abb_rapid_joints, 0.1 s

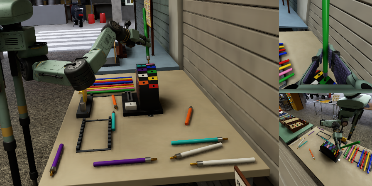R joints 56 91 -66 127 -115 52 19, 755 182 1088, 71 60 -37, 70 -61 37, 14. Torso joints 618. Base. Camera 587 -1487 1351, 7 95 -30, 100 -9 -4
MoveAbsJ [55.8,90.8,-65.9,127.0,-115.2,52.4,18.6], vmax, fine, tool0;
g_MoveTo 14.4;
Set_torso [618.5];
Set_base [0.0,0.0,0.0];

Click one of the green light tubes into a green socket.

MoveAbsJ [56.3,90.2,-66.3,127.5,-115.7,52.1,18.4], vmax, fine, tool0;
g_MoveTo 0.2;
Set_base [-0.1,-0.1,0.0];
